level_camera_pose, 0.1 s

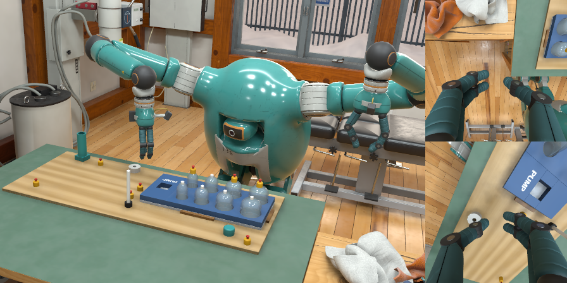R -176 588 1392, 2 100 -3, 26 -4 -97, 24, tips 0 -21 145, 12 20 147, -12 20 147. L 430 447 1192, 0 100 -1, -92 0 39, 24, tips 0 21 146, 12 -20 147, -12 -20 147. Base. Camera 690, 2 36 93, 100 -6 0
R456647598502600497526496403024t500500500i500500500m500500500 L608612548500600499408500539024t500500500i500500500m500500500 B500500500

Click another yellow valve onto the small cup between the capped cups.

R444651604501600498526497403024 L608612548500600499408500539025
